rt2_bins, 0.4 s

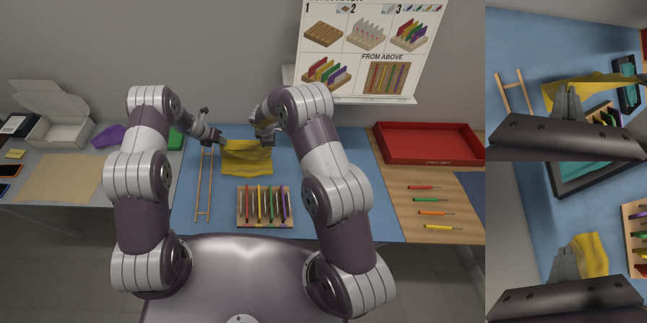R 564 -69 986, 32 -25 -91, -95 -4 -32, 2. L 572 137 950, 31 -49 -82, -33 -86 39, 6. Base. Head 5 57. Camera 14 7 1678, 54 4 -84, 8 -100 0

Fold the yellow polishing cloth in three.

0 100 128 112 127 140 127 254 102 128 113 127 138 124 255 128 128 128 128 128
